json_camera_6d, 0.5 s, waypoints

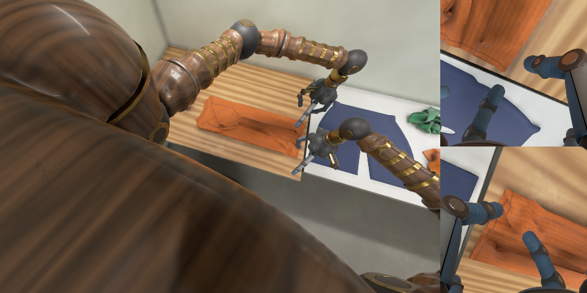R 449 22 772, -3 29 96, -80 -58 15, 46, tips 0 -33 179, 146 0 157, 0 33 179, -146 0 158. L 475 -213 805, -4 34 94, -82 -55 17, 45, tips 0 33 179, 146 0 158, 0 -32 179, -146 0 158. Base. Head 38 70. Camera 1656, 0 -33 -94
{"right": {"position": [0.449, 0.022, 0.772], "rotation": [-0.593, 0.765, -0.252, -0.805, -0.575, 0.148], "gripper": 0.046, "thumb": [0.000, -0.033, 0.179], "index": [0.146, 0.000, 0.157], "middle": [0.000, 0.033, 0.179], "ring": [-0.146, 0.000, 0.158]}, "left": {"position": [0.475, -0.213, 0.805], "rotation": [-0.575, 0.762, -0.297, -0.817, -0.552, 0.168], "gripper": 0.045, "thumb": [0.000, 0.033, 0.179], "index": [0.146, 0.000, 0.158], "middle": [0.000, -0.032, 0.179], "ring": [-0.146, 0.000, 0.158]}, "base": [0.000, 0.000, 0.000], "head": [0.655, 1.227]}

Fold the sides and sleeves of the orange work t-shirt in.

{"right": {"position": [0.462, 0.031, 0.837], "rotation": [-0.580, 0.783, -0.224, -0.811, -0.582, 0.066], "gripper": 0.046, "thumb": [0.000, -0.032, 0.179], "index": [0.146, 0.000, 0.158], "middle": [0.000, 0.032, 0.179], "ring": [-0.146, 0.000, 0.158]}, "left": {"position": [0.533, -0.143, 0.900], "rotation": [-0.579, 0.752, -0.314, -0.812, -0.569, 0.133], "gripper": 0.045, "thumb": [0.000, 0.032, 0.179], "index": [0.146, 0.000, 0.158], "middle": [0.000, -0.032, 0.179], "ring": [-0.145, 0.000, 0.158]}, "base": [0.000, 0.000, 0.000], "head": [0.655, 1.227]}
